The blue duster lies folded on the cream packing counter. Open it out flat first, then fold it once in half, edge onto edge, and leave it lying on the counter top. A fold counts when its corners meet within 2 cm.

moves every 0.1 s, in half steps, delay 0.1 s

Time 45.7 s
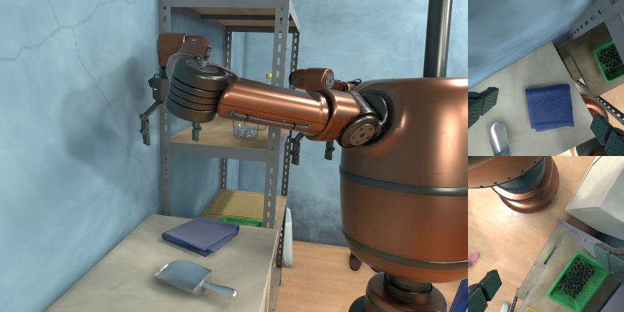C514 R568577549500600500416500446138e623526615 L457557515500600500584500554138e481513432

hold
R502500499
R502500496500504500500
R504502492497510500500e500488500
R507506484496518498500e501476502
R510508478493528498500e510460505 L503498500
R515512471490538498500e512452505
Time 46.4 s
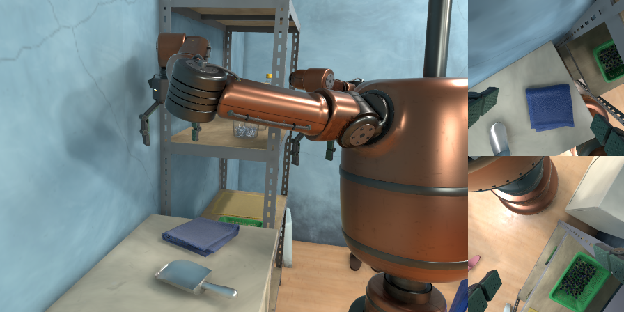C514 R568577548500600499413500451138e623524615 L457558515500600500584500554138e481513432

R520512468489548496500e515442506
R524516464488558495500e517436504
R526516460485570492500e517428501 L500500500
R528516458483580489500e521422500
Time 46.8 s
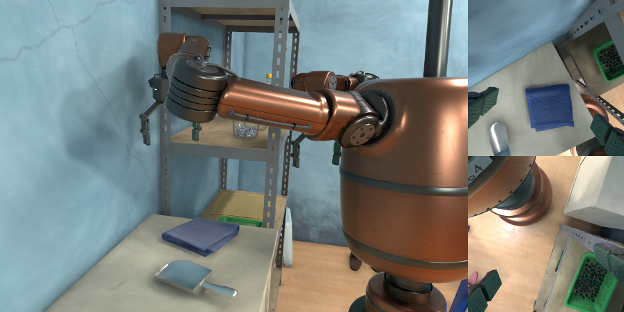C514 R571580543501600493403500474138e624514615 L457557515500600500584500554138e481513432

R531514459481590487500e524416498
R529510463479600484500e531412497 Le500502500
R526506465477610482500e536408493
R518502472476618481500e543404492
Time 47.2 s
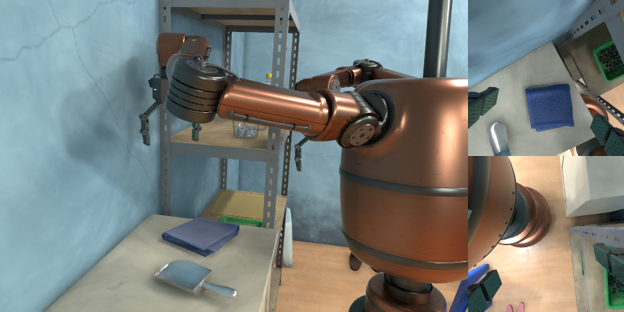C514 R575582537503599483402506520138e628501615 L457558515500600500584500554138e481513432

R512498477475622479500e544406487
R503494485475626479500e544412484
R492488494475628479500e548412483
R484484503475628479500e549416480
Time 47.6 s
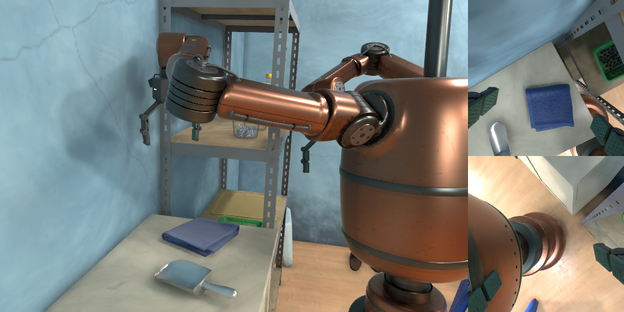C514 R577582533498596471435521573138e634486612 L457557515500600500584500554138e481513432

R476482512473624481500e549424480
R470478520473618483500e549432480
R467478526474610488500e546440480
R465476530477600491500e541446481
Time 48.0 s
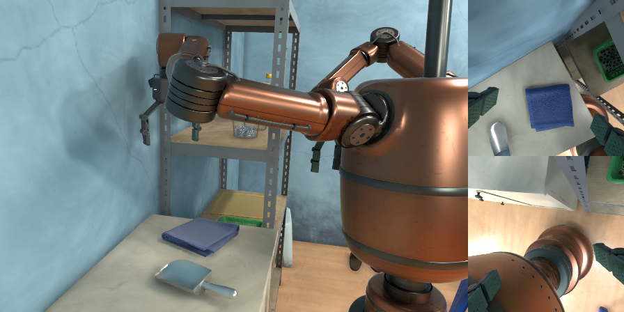C514 R574579535486592463495537593138e642475609 L457557515500600500584500554138e481513432

R469476531478588492500e537456482
R470478530481574495500
R476482528485560497500
R484486521489542499500
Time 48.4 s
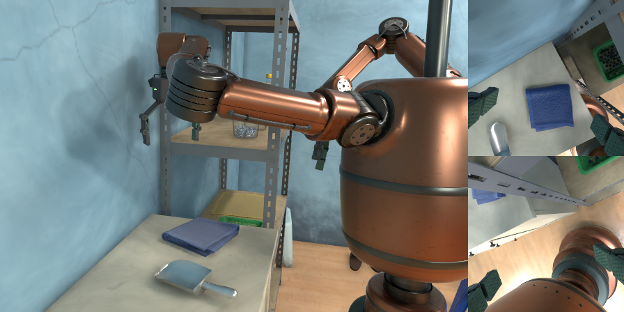C514 R569576539472588463538546580138e647469607 L457557515500600500584500554138e481513432

R489490515493526498500
hold
hold
R500500500500502500500
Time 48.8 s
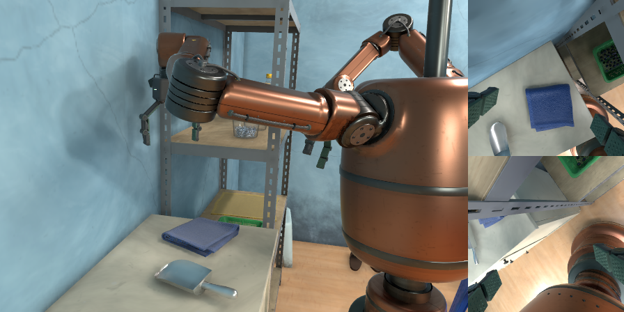C514 R567574542467587464550549572138e648468606 L457557515500600500584500554138e481513432

hold
hold
hold
R499502496497502500460 L509510492499498498460
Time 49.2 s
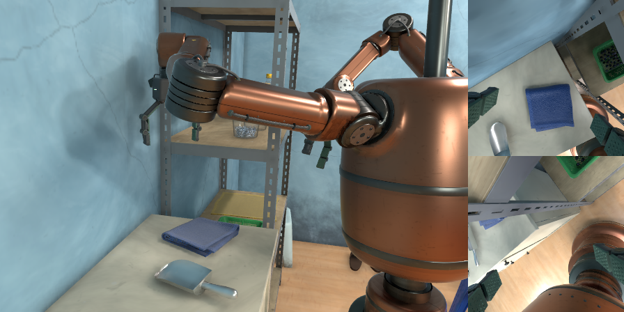C514 R567575541467587464550549572138e648467606 L457557515500600500584500554138e481513432

R495506488494504500460 L517524480497496497460
R491514476489510499460 L533548462495492494460
R484520466484512500460 L546570449491488492460
R481526456480516498460 L558588435488484489460
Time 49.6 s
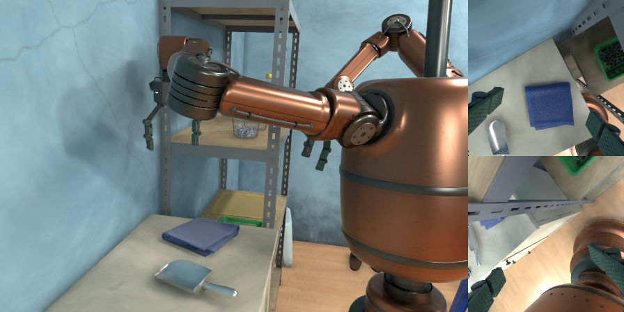C514 R566576540466586462552551569120e646469607 L460562512502600498583499556118e485508427

R480530451477518498460 L566598429487482488460
R479530450475520498460 L569602424486482486460
R477530448475520498460 L571604422486482486460
R477530448473518496460 L569604421486482486460
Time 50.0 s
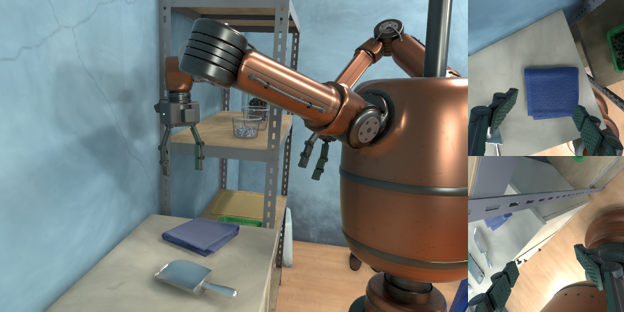C514 R563580532464582455559557557083e639475608 L469576501508599492577499563082e493490424

R477532448473518496460 L569604421487482488460
R479530450475518495460 L568602422485482489460
R481528453476516497460 L564594427485484489460
R483522462482514497500 L553578439488486492500
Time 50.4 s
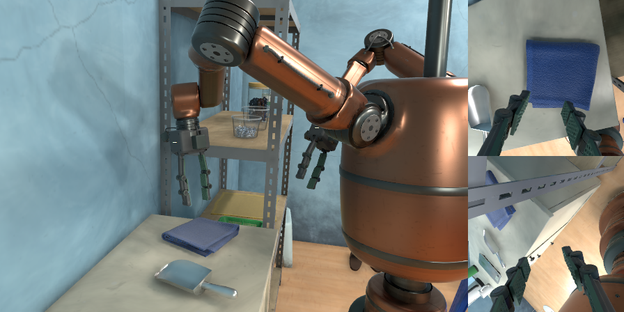C514 R559585525461576448565563543047e633484611 L480592490516598485571499570046e495485425

R487518472486510499500 L539558454491490492500
R493510482492506499500 L524536472
hold
hold
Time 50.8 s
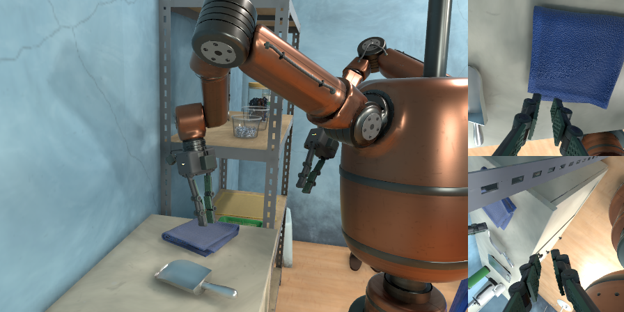C514 R557588520459573445568565535021e630489611 L486602483521596482567500574019e495486425

hold
R500500500
hold
R500500500 L502500499
L505510490
L507524481
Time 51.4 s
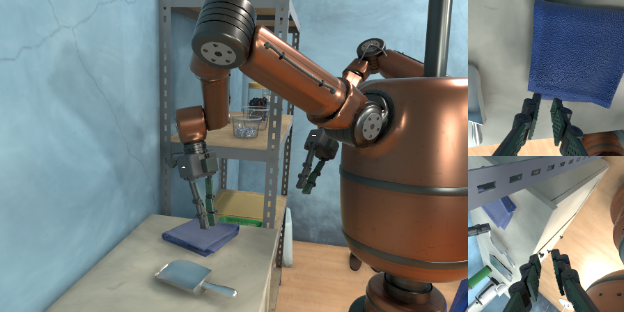C514 R557588520459572445568565534021e630489612 L486602482521596481567500574019e495486425

L511538475
L509544477
L507540484
L504530492
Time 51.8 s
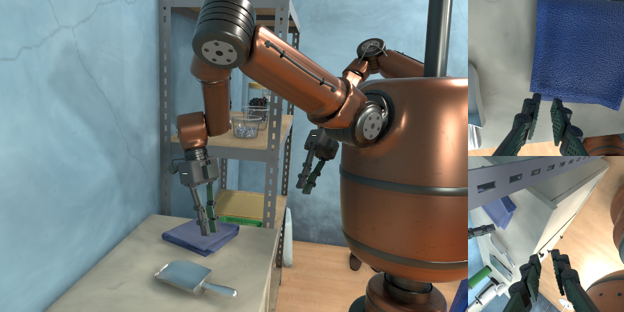C514 R557588520459572445568565534021e630489611 L487607479521596481567500574019e494487425

L502518496
hold
hold
hold
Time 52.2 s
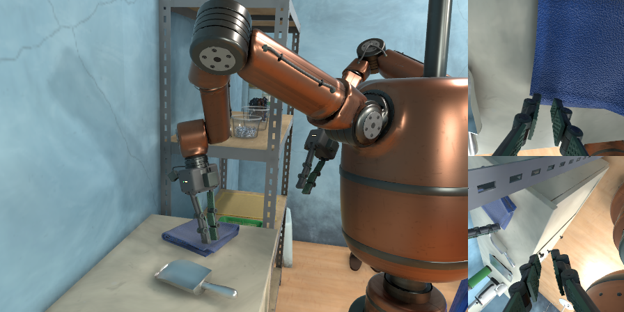C514 R557588520459572445568565534021e630489611 L487611478521596481567500574019e493489425

hold
L502502499
L502506499
L502512499
L501514502
L500516500
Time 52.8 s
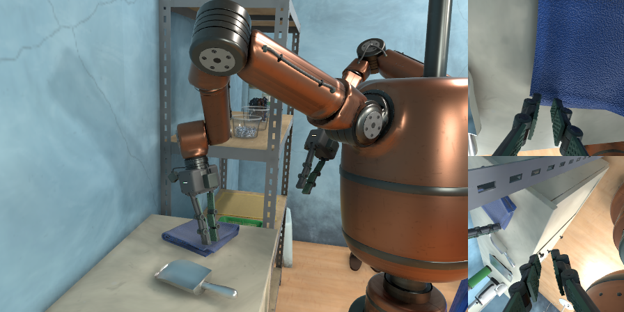C514 R557588520459572445568565534021e630489611 L488612478521596481567500574019e493491424

L501516502
L500516500
L500516500
L500516500
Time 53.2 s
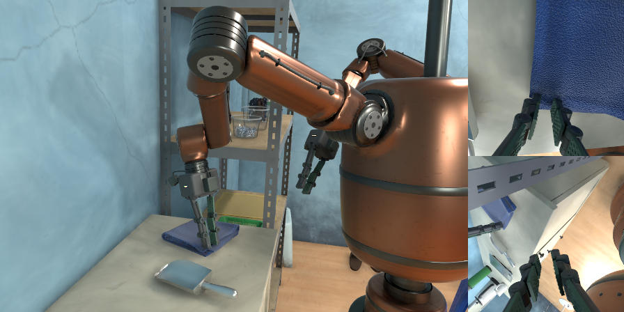C514 R557588520459572445568565534021e630489611 L487614478521596481567500574019e491493424

L500516500
L500498500
hold
hold
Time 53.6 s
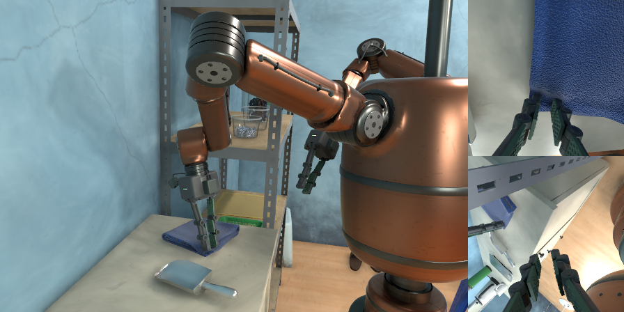C514 R557588520459572445568565534021e630489612 L487615478521596481567500574019e491494424

hold
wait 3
L502502499
L502504499500500500497
L503504500
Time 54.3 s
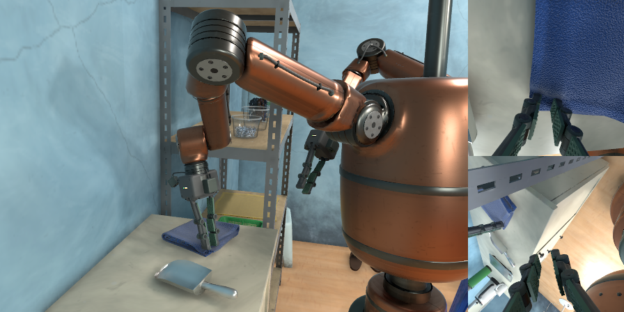C514 R557588520459572445568565534021e630489611 L487615478521596481567500574019e491494424

L504504502500500500492
hold
L504502502500500500494
L505504503500500500494
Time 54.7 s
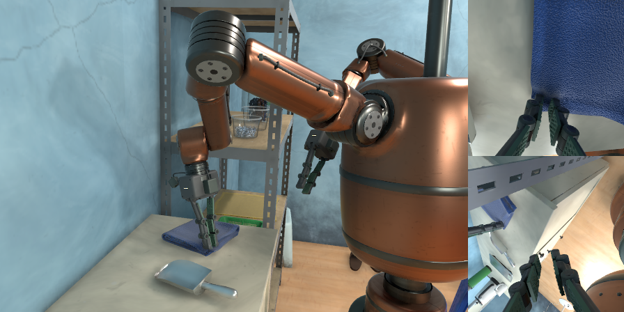C514 R557588520459572445568565534021e630489611 L488615479521596481567500574008e491494424

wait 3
L503502500
hold
hold
R496502495499504498500 L506500500500496500500
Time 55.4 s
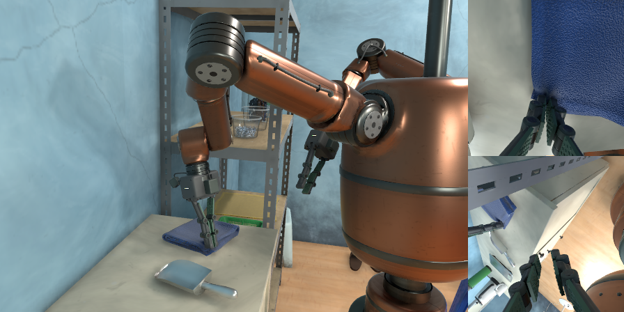C514 R557588520459572445568565534021e630489612 L488615479520596481567500574004e491495424

R489504491496510495500 L510500502497494500500
R480510480492522491500 L518496503496488498500
R471514472490530488500 L525494505493484498500
R464518467487538485500 L529492507493478498500
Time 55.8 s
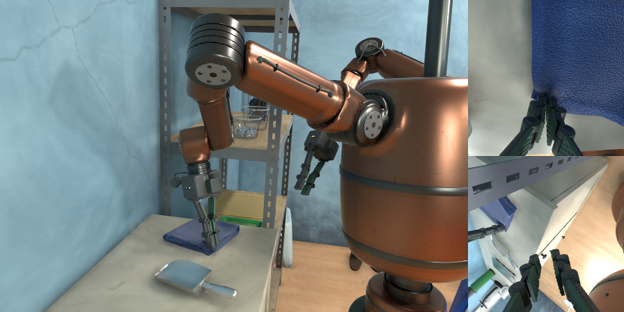C514 R555589518457572446573563526021e626488609 L490615479522596481563501577004e491496423

R461520463486544483500 L535492510490474498500
R458522462486546483500 L536492514490470498500
R457522461484546484500 L538494517487468498500
R457522461483546483500 L540496519487466498500
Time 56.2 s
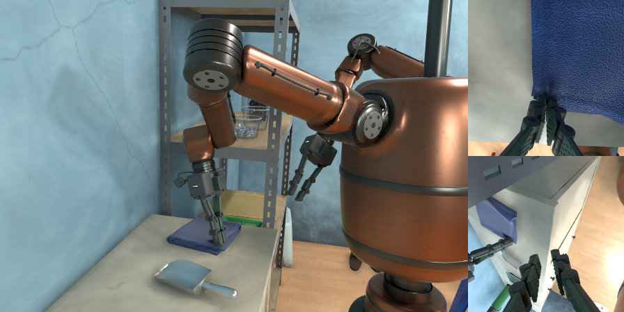C514 R548592512452572451582557504021e615486600 L495614481525594479552505585003e490499423

R457522461481546484500 L543496524487464498500
R458522462480548486500 L543496526485464497500
R459522461481548487500 L543496529485462497500
R459522461480548488500e443522451 L540496532483462499500
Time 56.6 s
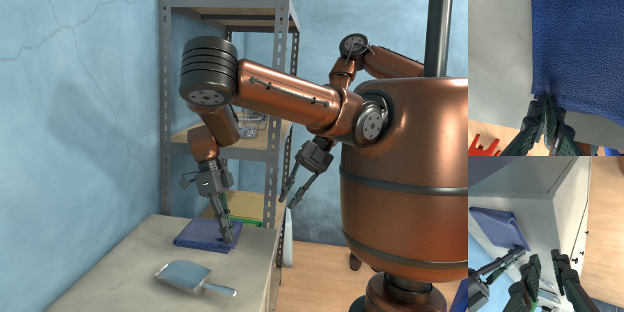C514 R542595506446572456584549478021e606488593 L501613485531593478535511593003e487507422

R458522460480546488500e446528454 L535494536483464499500
R458520462480546488500e450530456 L528490536486468499500
R456518466480544486500e455524456 L515484537490476501500
R457514474482544481500 L494472534497486503500
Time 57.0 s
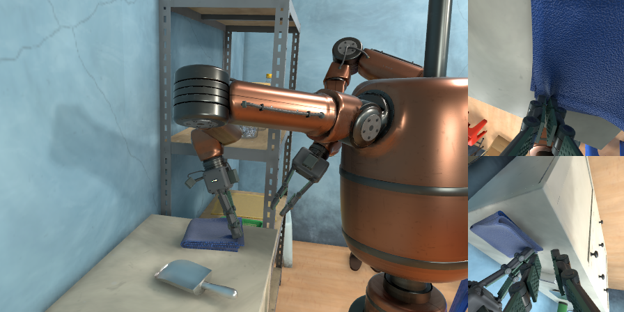C514 R535599500441572462579540453021e598492586 L506612490535591476518519597003e484518423

R458512481483544477500 L473460530505498506500
R457508486485542476500 L455452527511508509500
R457508489487542475500 L443450525515516511500
R457508492488542473500 L438454526515520511500
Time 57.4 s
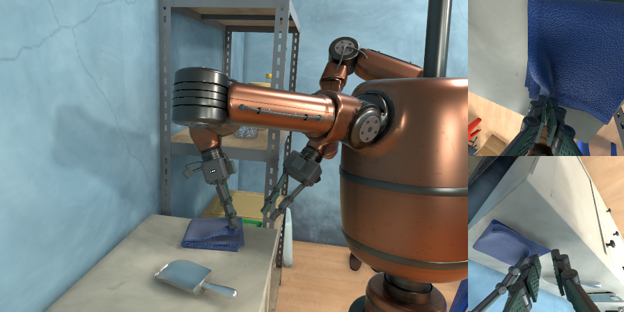C514 R528601497443576469570526434021e593491578 L501606495531593479518516597003e485515424

R455506491488544473500 L435458526516520513500
R457506492489544475500 L435466526516522513500
R457506492491546476500 L435470526516522513500
R457506492491546476500e480460405 L435474526514522514500
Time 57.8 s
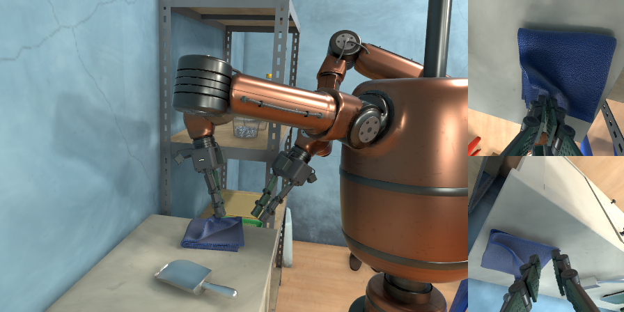C514 R522602496448582477556512418021e589486567 L491600499523596484528509595003e485510424

R455506493492546478500e481462396 L435478526514522514500
R457506492492546481500e484464391 L437480524514520514500
R459504492493544482500e488468390 L440482525513520512500
R466504494494536487500 L451486520510516512500
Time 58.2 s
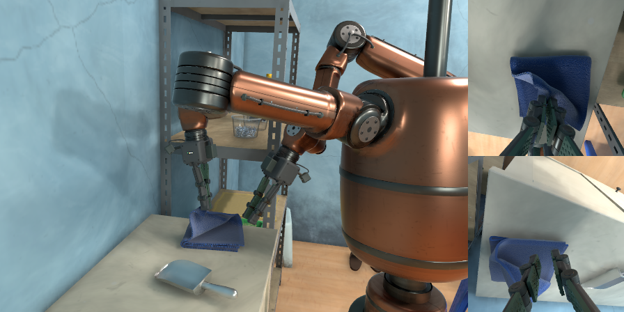C514 R515603495453587485535503407021e587480551 L481597502515598489538505592003e486509424

R475502495497528490500 L463490515508512509500
R486500496498516494500 L478494508505508506500
hold
hold
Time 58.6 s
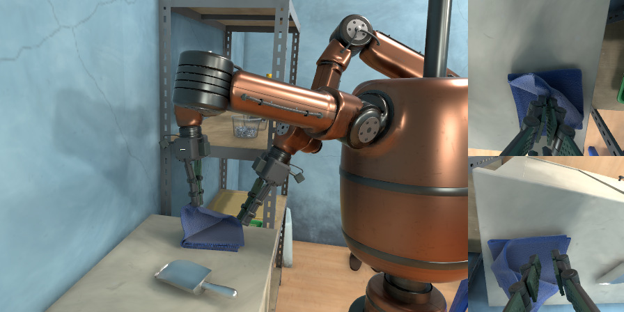C514 R512603494456589489524500403021e586478541 L476596504511599491543503590003e486509424

hold
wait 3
R501500502
L501498502
hold
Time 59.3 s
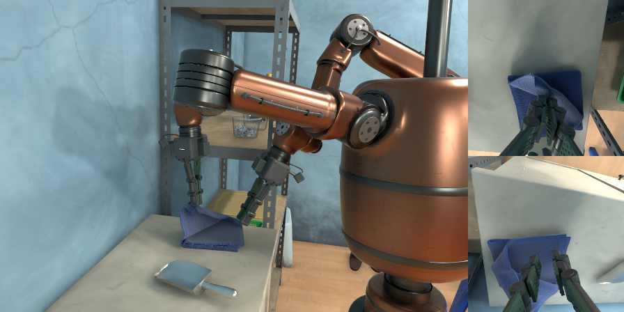C514 R511603494456589489524500403021e586478541 L476596504510599491543503590003e486509424

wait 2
R496508495500506500500
R491520489500514500500
R483536480500524500500 L503500500
R478548477500530500500e475546448
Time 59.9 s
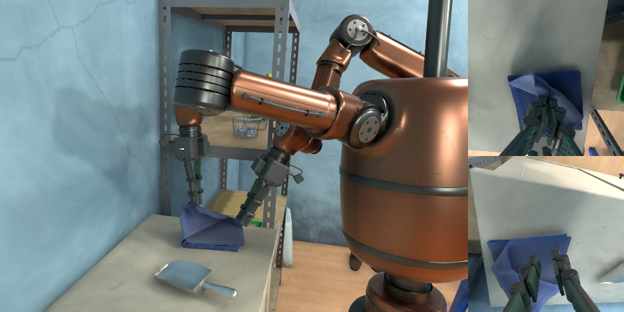C514 R511605494455589491520500402021e585480539 L476595504510599491543503590003e486509424

R479552478500528500500
R484548484500520500500
R491538489500512500500
R496528495 L501498502
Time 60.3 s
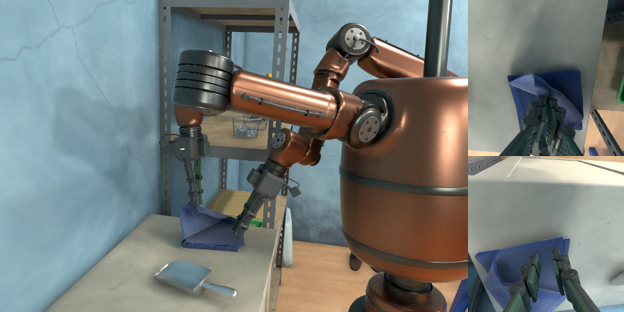C514 R508612490455589497507500400021e582487532 L476596504510599491543503590003e486509424

hold
hold
hold
hold
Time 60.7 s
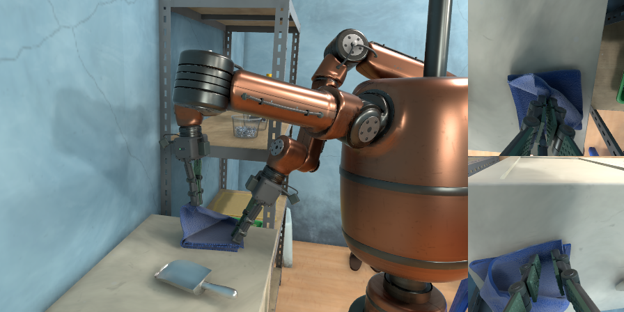C514 R507615490455589498505500400021e581489532 L476595504510599491543503590003e486509424

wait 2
R501502502
hold
R500502500
R500502500500500500496
R498502501
R500502503500500500490
R501502504500500500496
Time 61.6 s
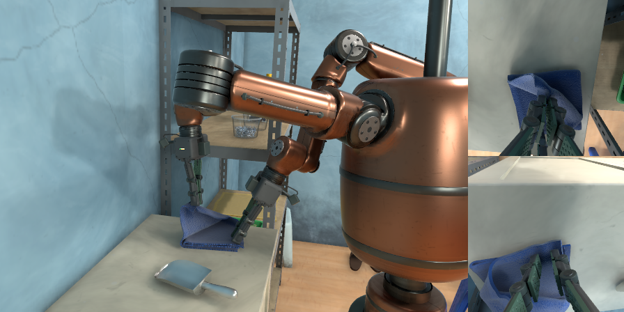C514 R507616490455589498505500400015e581489532 L476595504510599492543503590003e486509424

R501502504500500500494
R500500506500500500495
R500502506500500500495
hold
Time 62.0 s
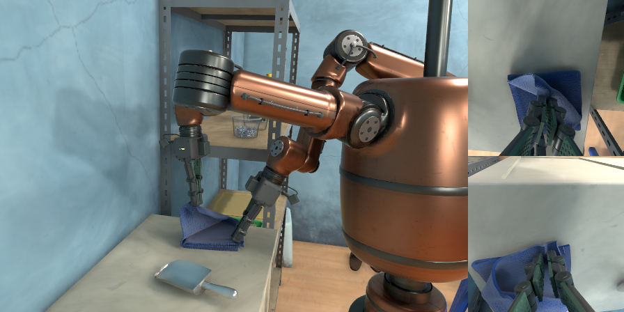C514 R507616491455589498505500400004e581490533 L476595504510599491543503590003e486509424

hold
hold
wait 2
R494490505503496503500 L497492497
R488478510507492505500 L494484492498498501500
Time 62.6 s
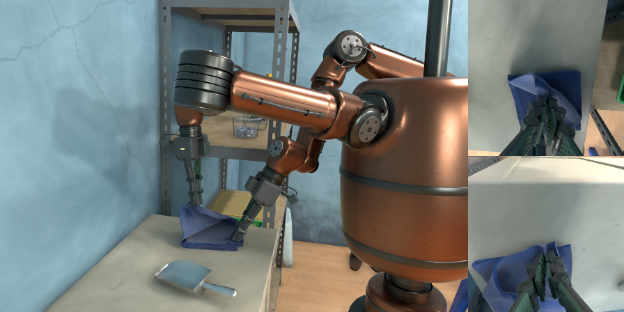C514 R507616491455589498505500400004e581490533 L476595504511599491543503590003e486509424

R474454519512484508500 L484470484498496504500
R465432527516476513500 L475456477498494507500
R455412533521470516500e527438488 L469444469498492507500
R448400538525466518500e529436488 L465436464498492507500
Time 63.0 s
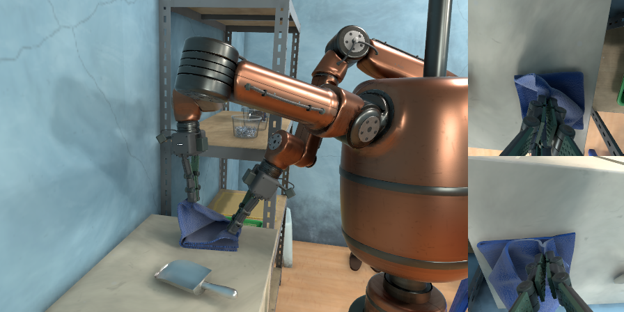C514 R502608494450587499515508402004e583484533 L473590501508599491541505591003e489500424

R444392542528464518500e530438498 L462430464498490507500
R441386545531462518500e529442504 L459426461498490510500
R438382547534462519500 L457422461498488510500
R438382547534462519500e530446498 L458422460498490510500
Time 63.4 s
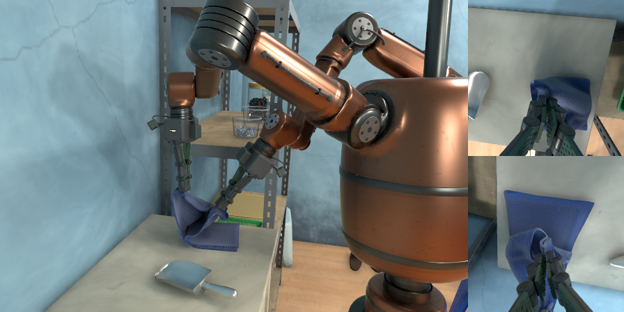C514 R493591501442581502532525409004e587475532 L467579496504599490536507593003e497484424

R440388543535462517500e528454502 L461426460498492510500
R443398541538464515500e522466510 L462430461498494510500
R447412539542466512500e515478506 L466438466498498510500
R452426536545468509500e508488501 L467444470499502508500
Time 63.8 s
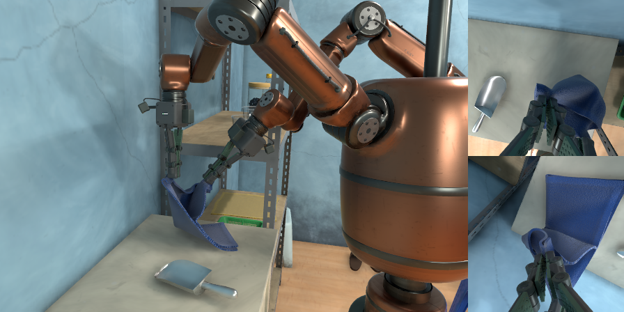C514 R484575507435576505546544423004e591469533 L461569490500599490532510594003e504474424

R456436532546470508500e503496500 L470448470499506508500
R456442529548472507500e498502507 L471452472499508508500
R458446528549472506500e495508512 L471454472499510508500
R458446530549472503500e491514521 L472454474501510510500
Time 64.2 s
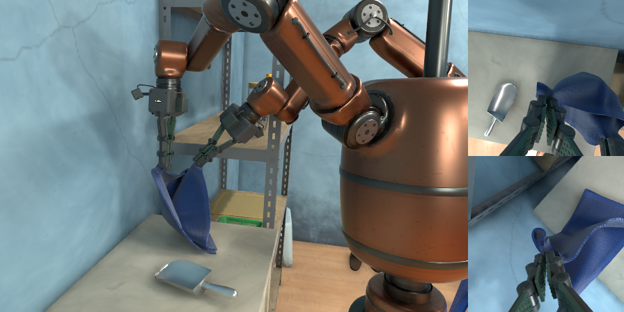C514 R477566512431571512555563444004e591468533 L456561485495599490535511593003e509469422

R459448529549474503500e492514515 L474454472501510510500
R459446529551474502500e492514512 L474452472501508510500
R459446529551474502500e492514506 L474452472499508508500e523492481
R459448529550474500500 L472452474499508508500e515506474
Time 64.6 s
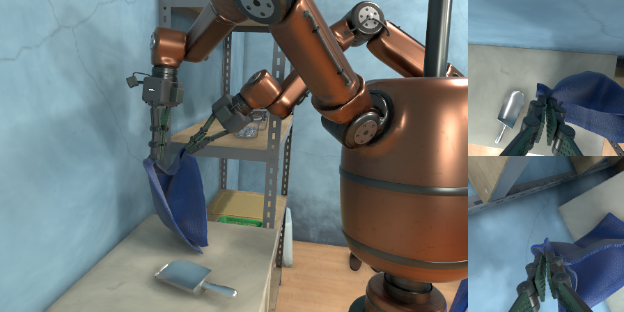C514 R471558516428566520560574471004e590470535 L452554481490599491539512591003e514466421

R459448529550476500500e495508488 L472454474499510508500
R459446529551476499500e492512494 L472454474499510508500
R459446529550478497500 L474454472499510508500e513506478
R460446531550478497500 L475454474499508508500e509512474
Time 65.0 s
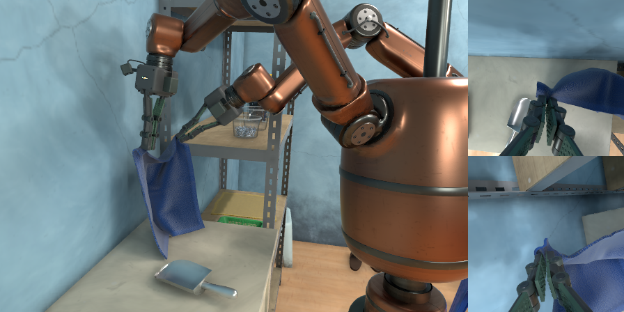C514 R464550521425561527563578499004e589472534 L447547477485599491543514589003e516466417

R459448529550478497500e490516488 L474454475499508508500e508514475
R461450525549480496500e489520496 L474456475499508508500
R467456523541484496500 L478462477500508506500
R476464521533488499500 L484470484500506506500
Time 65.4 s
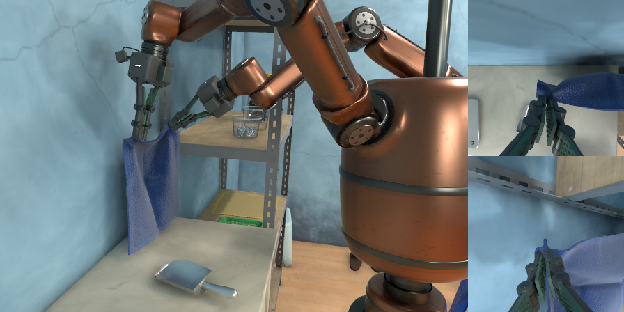C514 R458543525423555534563573525004e587475533 L443541473481598492546516587003e518468414

R485478513520492499500 L492480491
L496490495
R498494501
hold
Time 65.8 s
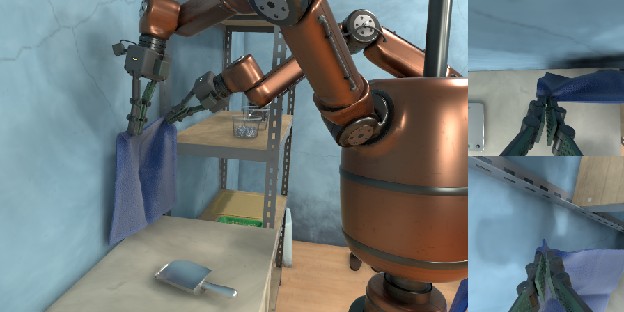C514 R456540526423552536563570533004e587476532 L442539472479598493547516587003e519468413

hold
hold
hold
hold
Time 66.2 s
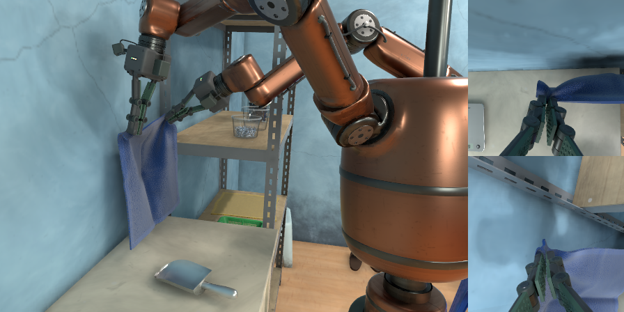C514 R456540526423552536563570533004e587475532 L442539472479598492547517587003e519468413

R503498503
hold
hold
hold
